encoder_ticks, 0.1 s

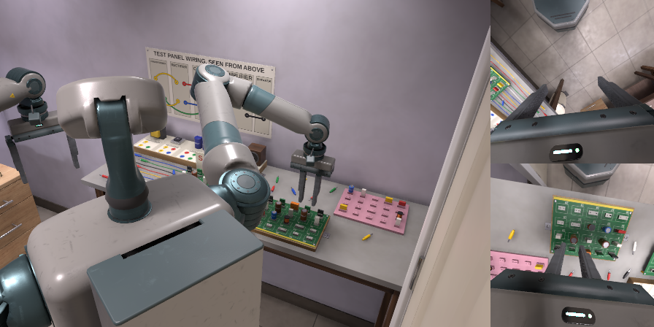R joints 107 19 99 123 84 70 103, 232 -638 97, 0 0 -100, 89 45 0, 33. L joints 104 17 -87 86 -77 97 -110, 623 28 254, 0 0 -100, 0 100 0, 128. Torso joints 647. Base. Camera -440 150 837, 68 -53 -51, -61 -80 2
3265,2266,3171,3451,3004,2843,3218,33,3231,2239,1053,3027,1170,3155,801,128,647,0,0,2048

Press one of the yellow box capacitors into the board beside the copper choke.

3262,2354,3153,3339,2984,2855,3246,33,3231,2239,1053,3027,1170,3155,800,128,647,0,0,2048
